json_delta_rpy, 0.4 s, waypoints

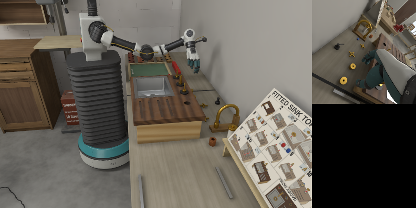R 594 -461 200, 0 -1 -100, -13 -99 1, 59, tips 15 10 124, 24 83 125, 6 83 125, -10 40 66, -22 39 59. Base. Camera -59 -1676 786, 26 80 -54, 95 -30 1

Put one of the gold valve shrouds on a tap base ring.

{"arm": {"position": {"x": 5.1, "y": 21.5, "z": -131.3}, "rotation": {"roll": 0.4, "pitch": 0.1, "yaw": -2.5}, "thumb": {"thumb_x": 0.1, "thumb_y": -0.6, "thumb_z": 0.0}, "index": {"index_x": 0.0, "index_y": 0.3, "index_z": 0.0}, "middle": {"middle_x": 0.0, "middle_y": 0.2, "middle_z": 0.0}, "ring": {"ring_x": 0.0, "ring_y": -0.1, "ring_z": -0.1}, "little": {"little_x": 0.0, "little_y": 0.1, "little_z": 0.1}}}
